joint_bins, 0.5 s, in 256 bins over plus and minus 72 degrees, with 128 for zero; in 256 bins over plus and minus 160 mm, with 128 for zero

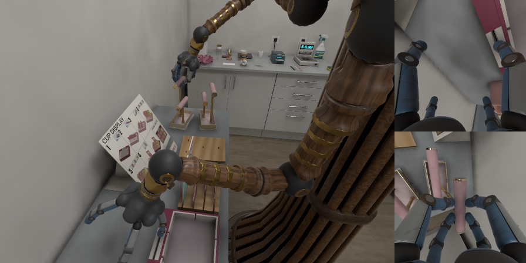R joints 81 102 -120 120 61 -42 106, 612 -503 271, 42 -3 -91, 54 -79 27, 39, tips 0 -30 178, 28 1 178, 1 29 178, -29 -1 177. L joints 78 -10 -60 120 -4 -87 -7, 604 338 118, 46 8 -88, -86 -22 -47, 195, tips 0 110 179, 110 0 179, 0 -110 179, -110 0 179. Torso joints 542. Base. Camera 352 667 719, 11 -82 -56, -99 -14 2

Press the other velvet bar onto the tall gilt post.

128 128 127 128 127 129 129 32 128 128 128 128 128 128 128 128 128 128 128 128 128 128 128 128 128 128 128 255 128 128 128 128 128 128 128 128 128 128 128 128 127 128 128 128
